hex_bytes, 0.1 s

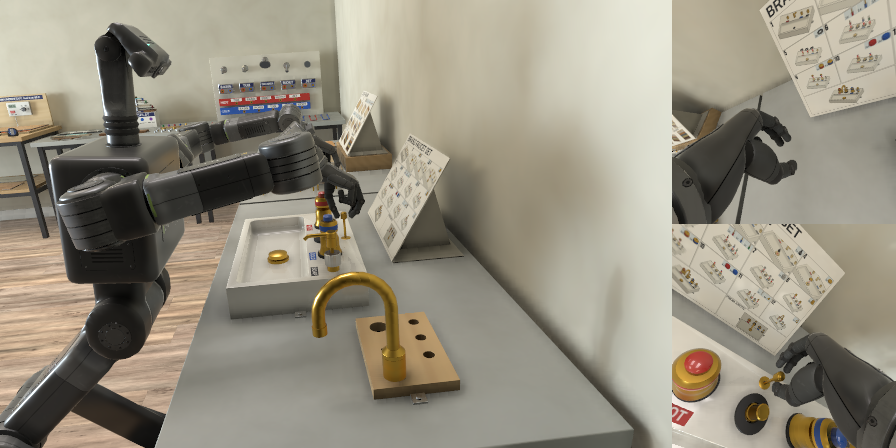R -3 375 1157, 2 100 3, 100 -2 9, 21, tips 14 28 125, 23 65 126, 6 64 125, -10 41 60, -22 42 54. L -54 368 1547, 0 100 0, -88 0 -48, 29, tips 15 -25 125, 23 -69 125, 7 -69 125, -10 -40 66, -21 -39 60. Base. Camera 519, -2 33 94, 100 6 0

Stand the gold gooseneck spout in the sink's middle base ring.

80A7FC7F6800800800C858008008008008008008008008008017F7842800800800800800800800800800B2B800800800800800800800800800800800800800800800800800800
